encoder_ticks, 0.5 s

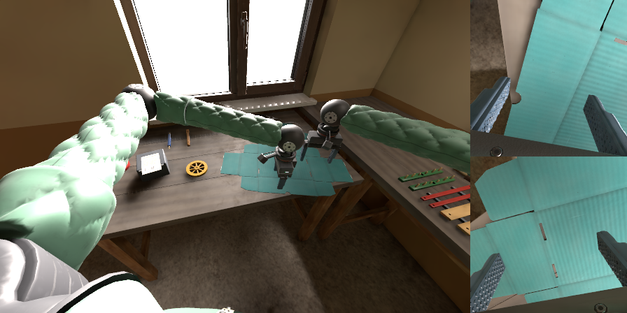R joints 82 42 -87 108 84 -90 56, 741 -141 113, -1 0 -100, -17 99 0, 100. L joints 87 30 -99 117 77 -83 15, 638 -7 67, 8 2 -100, 96 29 8, 80. Torso joints 592. Base. Head 17 42. Camera 144 23 607, 70 22 -68, 29 -96 0
2984,2528,1057,3277,2999,1028,2686,100,3033,2389,921,3378,2929,1104,2219,80,592,0,0,2048,2242,2526

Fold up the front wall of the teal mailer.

2963,2418,1054,3156,2971,1044,2656,100,3033,2389,921,3379,2929,1104,2221,80,592,0,0,2048,2241,2526
